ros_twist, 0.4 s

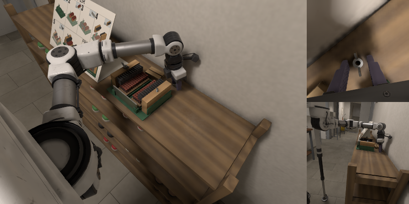R 770 88 15, 18 -12 -98, -43 -90 3, 36. Base. Camera 265 -187 595, 48 38 -79, 66 -75 4

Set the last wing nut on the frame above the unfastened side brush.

twist: {linear: {x: 0.000, y: 0.000, z: 0.000}, angular: {x: 0.00, y: 0.00, z: 0.00}}
gripper: {position: 0.000}
cmd_vel: {linear: {x: 0.000, y: 0.000}, angular: {z: 0.000}}
